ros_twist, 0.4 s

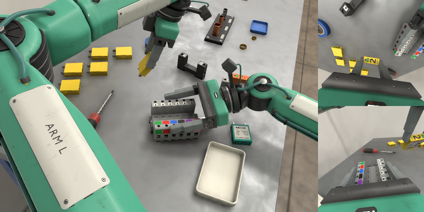R 498 391 55, -42 88 -25, 90 43 0, 90. L 605 487 114, -13 27 -95, -91 -42 1, 45. Camera 74 300 544, 65 19 -74, 32 -95 4

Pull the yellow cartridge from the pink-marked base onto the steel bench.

right_twist: {linear: {x: 0.000, y: 0.000, z: 0.000}, angular: {x: 0.00, y: 0.00, z: 0.00}}
right_gripper: {position: 0.089}
left_twist: {linear: {x: 0.101, y: 0.143, z: -0.105}, angular: {x: 0.64, y: 0.28, z: 0.00}}
left_gripper: {position: 0.043}
